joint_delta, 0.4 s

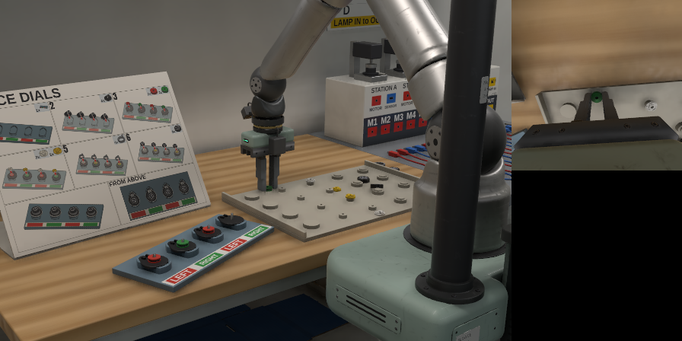R joints 14 41 15 101 -15 39 10, 569 -27 22, 0 0 -100, -2 -100 0, 20. Torso joints 509. Base. Camera -608 863 507, 77 -56 -29, -59 -81 0

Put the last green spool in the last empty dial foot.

R502474507502508523497491 B500500500
